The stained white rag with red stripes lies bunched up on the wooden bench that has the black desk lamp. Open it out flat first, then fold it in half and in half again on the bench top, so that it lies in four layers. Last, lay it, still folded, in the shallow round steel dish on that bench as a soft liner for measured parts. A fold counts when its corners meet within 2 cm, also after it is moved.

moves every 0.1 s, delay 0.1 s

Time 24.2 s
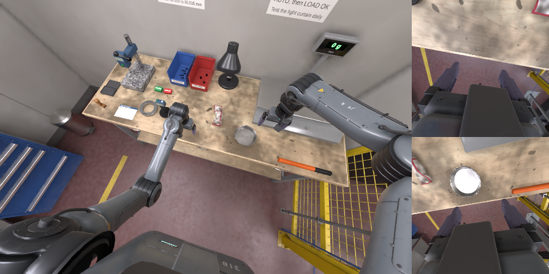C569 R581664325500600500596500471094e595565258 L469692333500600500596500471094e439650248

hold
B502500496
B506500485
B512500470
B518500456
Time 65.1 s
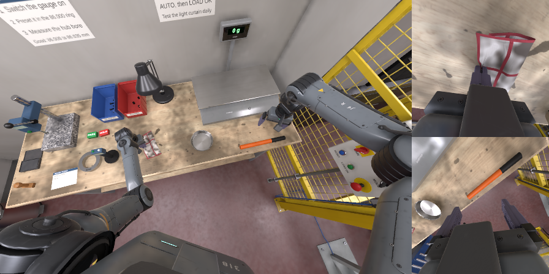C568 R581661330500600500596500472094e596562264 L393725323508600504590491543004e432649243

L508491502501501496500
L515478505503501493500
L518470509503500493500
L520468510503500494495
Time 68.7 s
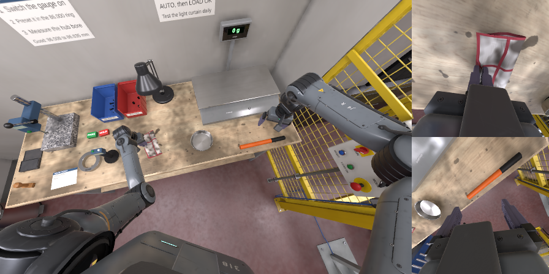C568 R581661330500600500596500472094e596562264 L396722325513599505592486537022e433649246

L500499500
hold
hold
hold
L502488500500503500500
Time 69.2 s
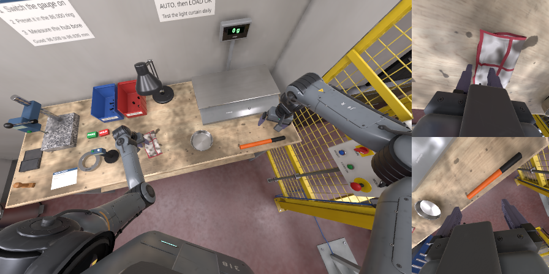C568 R581661330500600500596500472094e596562264 L396721325513599505592486537038e433649246

L503477500500507501500
L504480501501517502500
L506488502501527502490
L509491502501531502500
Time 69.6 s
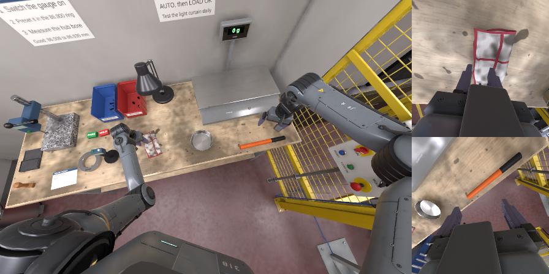C568 R581661330500600500596500472094e596562264 L397714325512599503598488518038e433649244

L510492503501532503500
L511493503501532503500
L510493503501532503500
L511493503502532503500
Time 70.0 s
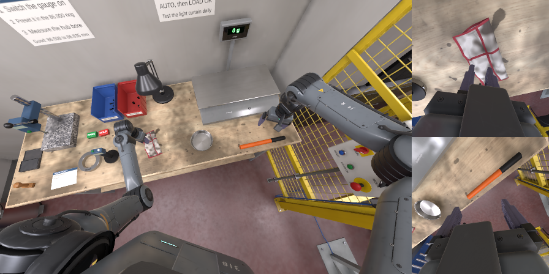C568 R581661330500600500596500472094e596562264 L402710327508600500595492469028e431649243

L511493503502532502500
L511493503501531502500
L511493504501531503500
L511494504501532503500
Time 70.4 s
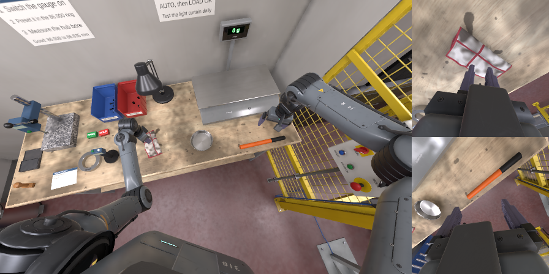C568 R581661330500600500596500472094e596562264 L407707328503600499569497428028e430649243

L510494503501529502500
L506496502501517501500
L502499501
L500500500500501500500
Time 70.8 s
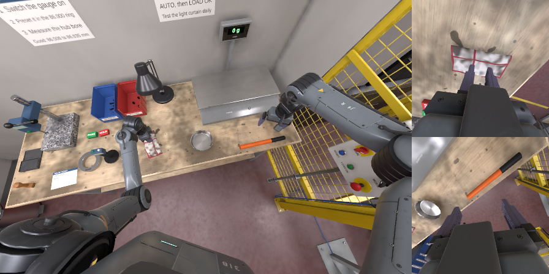C568 R581661330500600500596500472094e596562264 L410705329500600500541500409028e430649243

hold
L501502500500500500472
L505512500
L508522500
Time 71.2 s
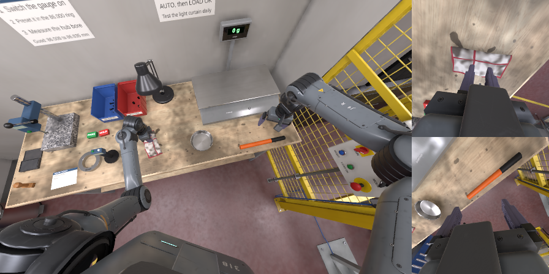C568 R581661330500600500596500472094e596562264 L411706329500600500540500408028e429649243

L508528500
L507529500
L504526500
L502523500
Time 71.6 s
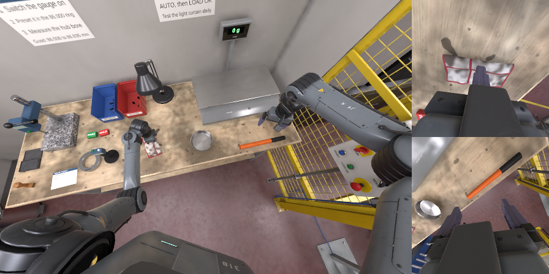C568 R581661330500600500596500472094e596562264 L414718329500600500540500408000e424649243

L500517500
L500512500
L500506500
L500500500
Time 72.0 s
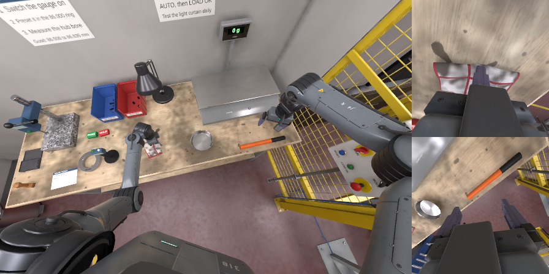C568 R581661330500600500596500472094e596562264 L414725330500600500540500408000e422649243

L500490500
L498476502500500500535
L490467509
L482466516
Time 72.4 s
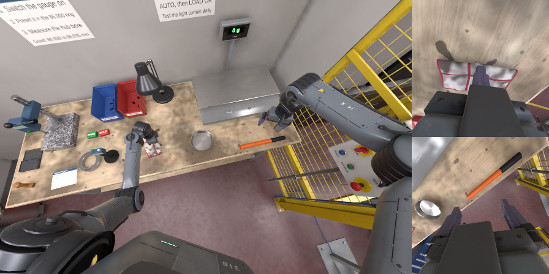C568 R581661330500600500596500472094e596562264 L413718330500600500540500408000e424649244

L476472520
L475479520
L479484517
L484488513
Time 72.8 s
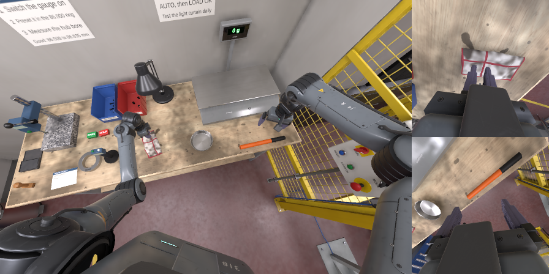C568 R581661330500600500596500472094e596562264 L403706339500600500540500408033e423646254

L491493507
hold
hold
hold
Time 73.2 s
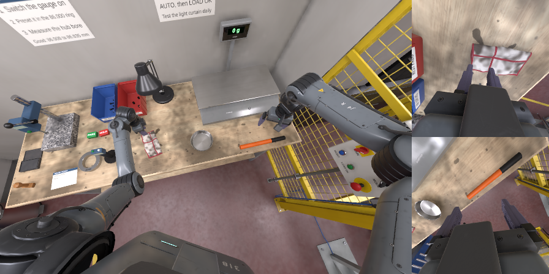C568 R581661330500600500596500472094e596562264 L400704341500600500540500408035e422645256

L496512504499499500496
L492524508498499499500
L491529509498499499500
L493531508498499499500
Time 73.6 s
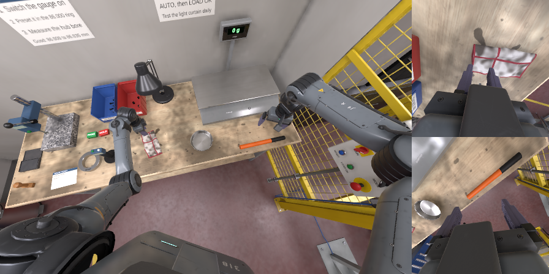C568 R581661330500600500596500472094e595562264 L397711344501600498541498409035e416643261

L496528505
L497524503
L499519501500500500500
L500513500
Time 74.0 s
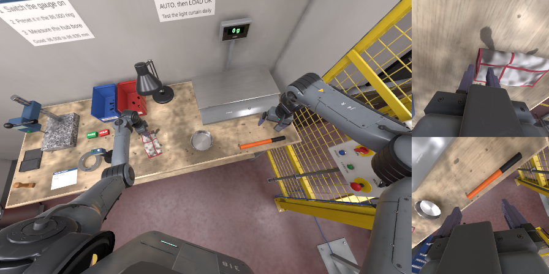C568 R581661330500600500596500472094e596562264 L396723345502600496542496409031e412639266

L500507500
hold
hold
L501502499500500500492
hold
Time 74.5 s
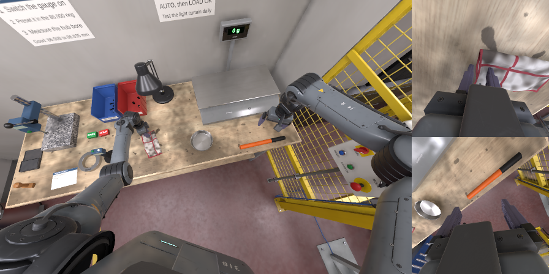C568 R581662330500600500596500472094e596562264 L396725346502600496542495409031e412639266

hold
hold
L501502498500500500490
L502502496
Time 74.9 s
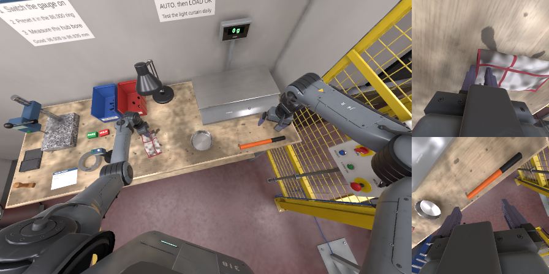C568 R581661330500600500596500472094e596562264 L396725345502600496542495409014e412639266

L502503495499500500493
L503503494498500499493
L503503494497500498500
L503503493496500498500
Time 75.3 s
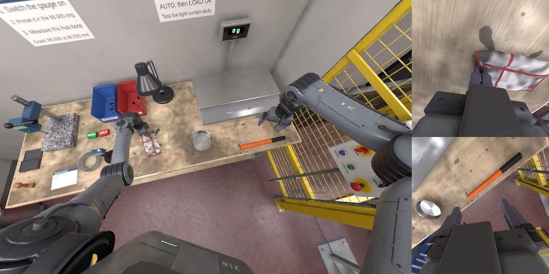C568 R581661330500600500596500472094e596562264 L396725344503600493542493409007e412639266

L503502494
hold
hold
hold
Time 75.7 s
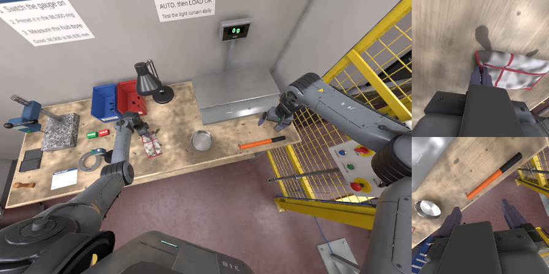C568 R581661330500600500596500472094e596562264 L397725343504600491542491410007e413639267

L502491497502500501500
L503478496505500502500
L503471494506500503500
L503468493506500503500
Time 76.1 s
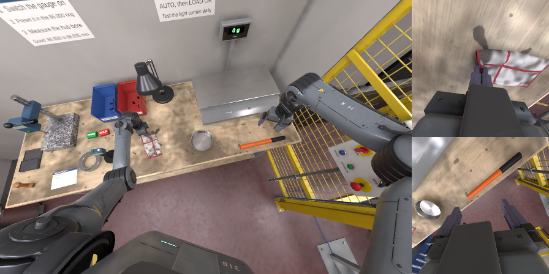C568 R581661330500600500596500472094e596562264 L398717342501600498542497409006e416643259

L505468489506500503500
L507471485506500503500
L509476480506499503500
L511482477508499504500
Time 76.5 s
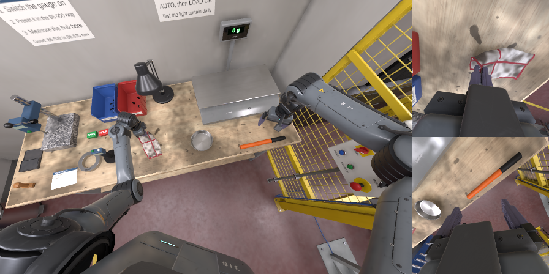C568 R581661330500600500596500472094e595562264 L401704335497600508542508410006e423648246

L512491474510500505500
L512498472510502505500
L512504475509505504500
L510507480508507503500
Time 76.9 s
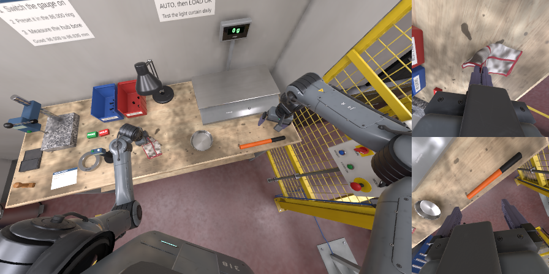C568 R581661330500600500596500472094e595562264 L406702324490597523538525411006e420650224

L506505489505505501500
L502502497
L501500501
hold
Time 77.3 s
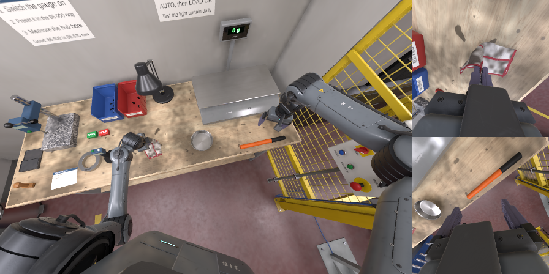C568 R581661330500600500596500472094e596562264 L408704321490596527534529411006e416649218

hold
hold
L493499511495497498500
L486500521490494496500
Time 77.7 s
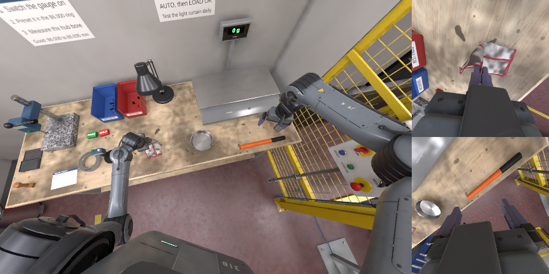C568 R581662330500600500596500472094e596562264 L406704322491597524536526410006e419650222

L486503528488494495500
L485510526487495495500
L486516525488497495500
L488521523488499495500
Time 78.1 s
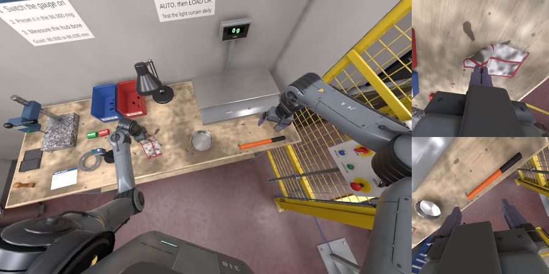C568 R581661330500600500596500472094e596562264 L400708334498600505544506410006e422648247

L490525520488500494500
L491526517489500494500
L494523511492500496500
L497519505495500498532
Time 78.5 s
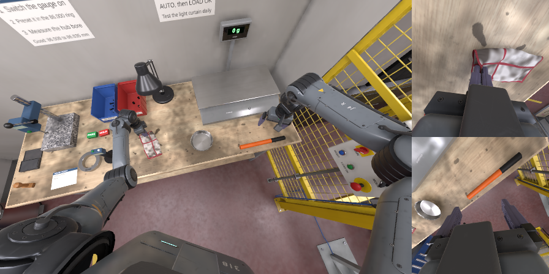C568 R581661330500600500596500472094e596562264 L396719342506599489543487411006e414639266

L499511500
L500503500
hold
hold
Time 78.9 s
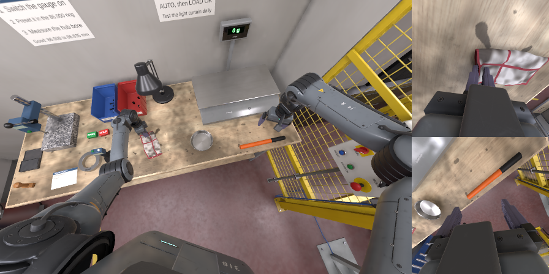C568 R581661330500600500596500472094e596562264 L396721342506599487543486411028e412638269

hold
hold
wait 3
L500488501
L500476501501500501500
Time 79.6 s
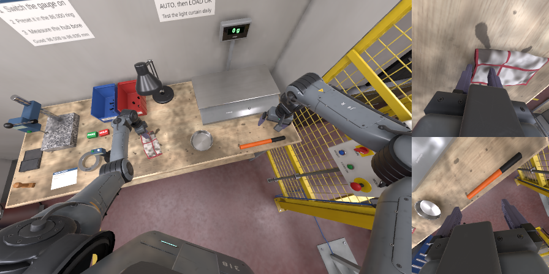C568 R581661330500600500596500472094e596562264 L396721342506599487543486411038e413638268

L502471500504501502500
L505471497507502503495
L505474495508502504500
L505480494506502503500
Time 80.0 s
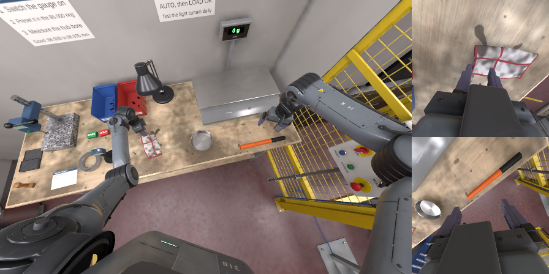C568 R581661330500600500596500472094e596562264 L397708342503600495542495409038e419643260

L503489497504502502500
L501497499
hold
hold
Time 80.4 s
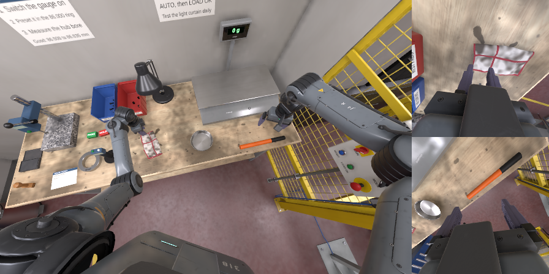C568 R581661330500600500596500472094e595562264 L398704341500600500540500408033e421645257

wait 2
L498512502499500499500
L496525505498500499500
L495530506497499499500
L495530504
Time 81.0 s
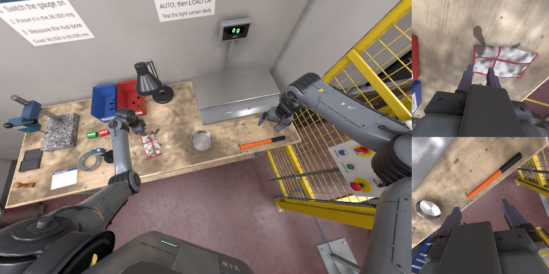C568 R581661330500600500596500472094e596562264 L397711342501600498540498409033e416643260

L497528502499500499500e491495507
L499524501
L500518501
L499512500
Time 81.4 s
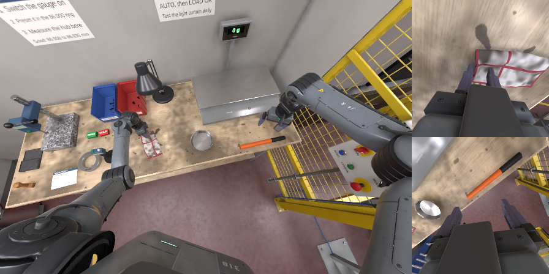C568 R581661330500600500596500472094e596562264 L396723343502600496541495409033e412640264

L500507500
hold
L500502499500500500491
hold
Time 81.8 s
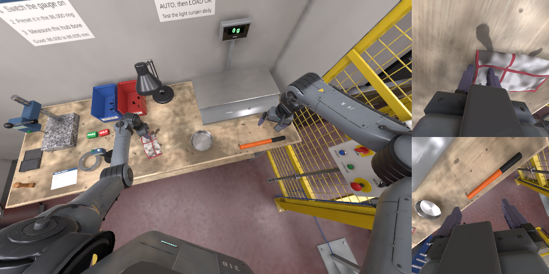C568 R581661330500600500596500472094e596562264 L396725343502600496541495409033e412640264

L501503499
hold
hold
L501503499501500500497
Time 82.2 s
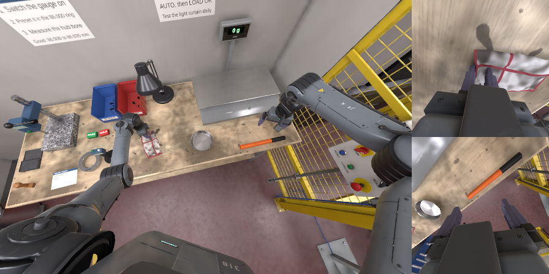C568 R581661330500600500596500472094e596562264 L396725343502600496541495409025e412640264

L501503498500500500490
L502503496
L502503495499500500492
L503503494498500499493
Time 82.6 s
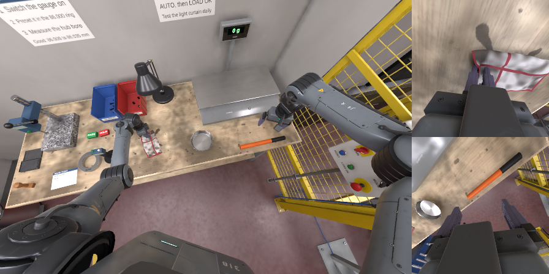C568 R581661330500600500596500472094e596562264 L396725342502600495541494409007e412640263

L503503494498500499500
L504503493497501499500
L503503493497500498500
L502502496498500499500
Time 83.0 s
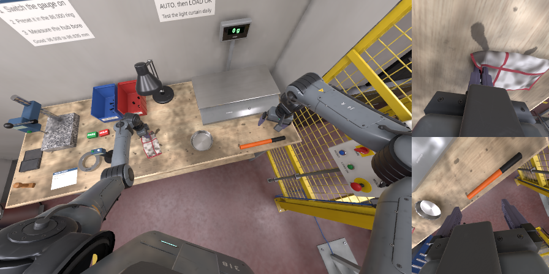C568 R581661330500600500596500472094e596562264 L397725341504600492541491409008e413640264

hold
hold
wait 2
L502492497502500501500
L503481496505500502500
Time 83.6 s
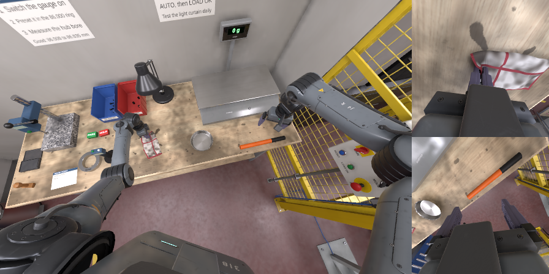C568 R581661330500600500596500472094e596562264 L397724341504600492540491409007e413641263

L504474494506500503500
L503470493506500503500
L504470490506500503500
L506473486506500502500
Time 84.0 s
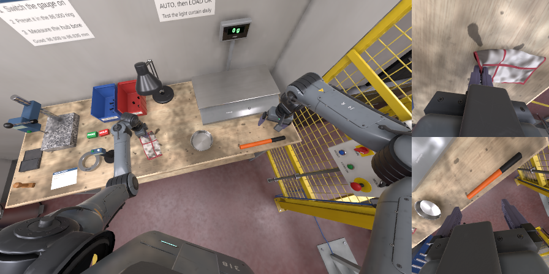C568 R581661330500600500596500472094e596562264 L399712338499600501541501409007e419647251

L508478482507499503500
L510483479508499504500
L511492476509501504500
L511499475511503505500
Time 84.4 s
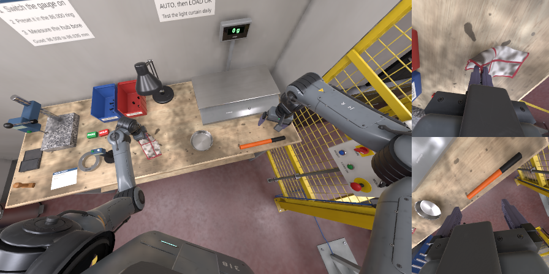C568 R581661330500600500596500472094e595562264 L403703330494599513541514410007e423650235

L510504477510505504500
L509507481508507503500
L506505491
hold
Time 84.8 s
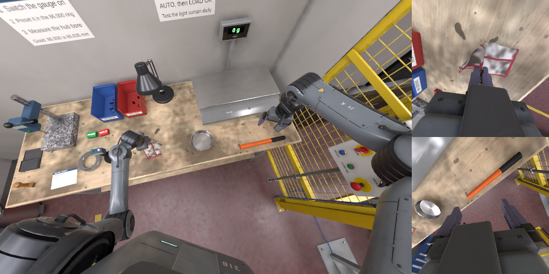C568 R581661330500600500596500472094e596562264 L407705320490596527532529410007e414649218

hold
hold
L500500499500501500500
hold
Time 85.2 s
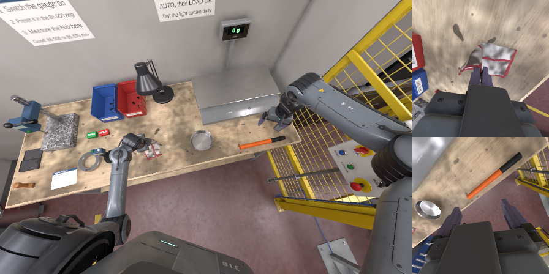C568 R581661330500600500596500472094e596562264 L407705321490596527532529410007e414649218

hold
hold
L498500501499499500500
L493500509496496498500
L489500519492494496500
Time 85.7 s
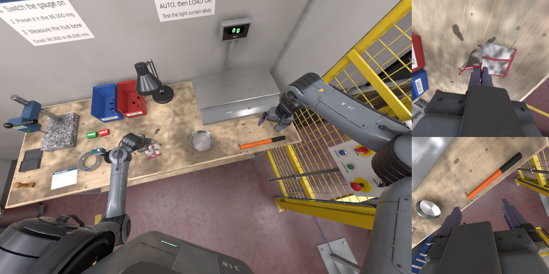C568 R581661330500600500596500472094e596562264 L406705321490596525533527410007e417650221

L488503525489493495500
L487508525487494495500
L487514523488497496500
L489519521490499496500
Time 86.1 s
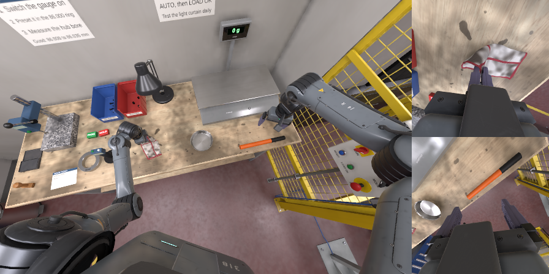C568 R581661330500600500596500472094e596562264 L401708332496600508542509410007e421649245

L491522518491500496500
L492522516492500496500
L495520509495500498500
L498517502499500500500
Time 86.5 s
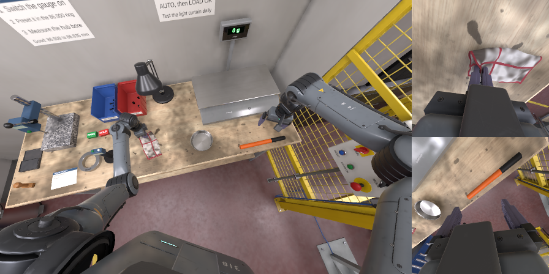C568 R581661330500600500596500472094e596562264 L397718339503600495543494410007e414643260

L500511499
hold
hold
hold
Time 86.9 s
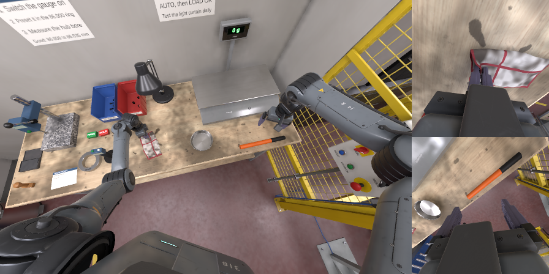C568 R581661330500600500596500472094e596562264 L397721340502600495543495410007e413642260

L501500499500500500531
hold
L500501500
hold
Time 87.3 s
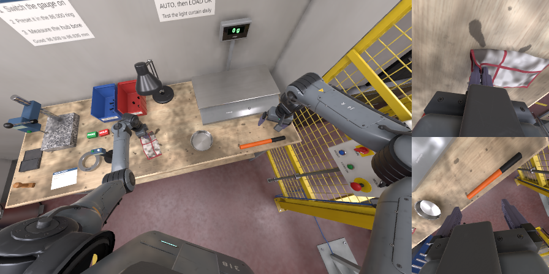C568 R581661330500600500596500472094e596562264 L397721339502600495543495410007e413642260

hold
hold
hold
hold
hold
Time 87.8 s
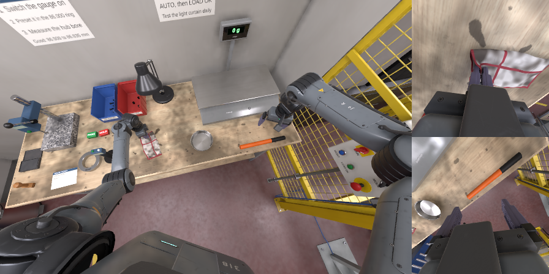C568 R581661330500600500596500472094e596562264 L397721339502600495543495410018e413642260

hold
hold
hold
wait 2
L500489501
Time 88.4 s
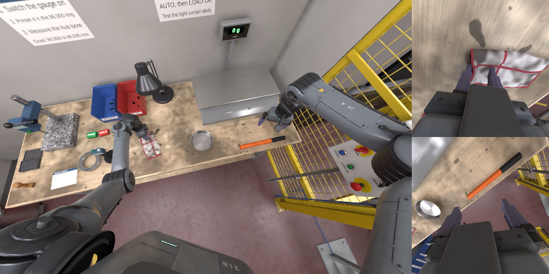C568 R581661330500600500596500472094e596562264 L397721339502600495543495410038e413642260

L500478501
L501473501501501500500
L502473500502502501492
L502476500503502502500
